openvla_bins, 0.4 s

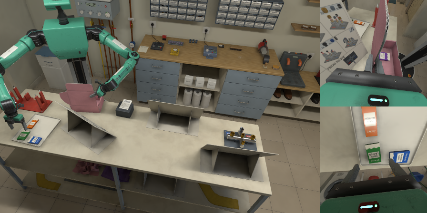R -1024 157 1533, -5 80 60, 100 9 -3, 91. L -542 -86 1674, -84 38 38, 4 -66 75, 7. Base. Camera 1308, 4 -72 -70

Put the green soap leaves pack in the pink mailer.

130 155 151 128 132 131 169 128 128 128 128 128 128 0 128 128 128
